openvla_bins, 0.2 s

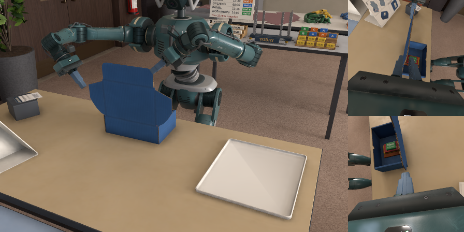R -374 -127 1392, 57 81 13, -40 41 -82, 0. L -66 -168 1220, -69 47 55, 40 -39 83, 16. Base. Camera 709, -1 -89 -45

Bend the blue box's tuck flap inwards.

128 128 128 128 128 128 0 113 138 141 124 127 129 22 128 128 128
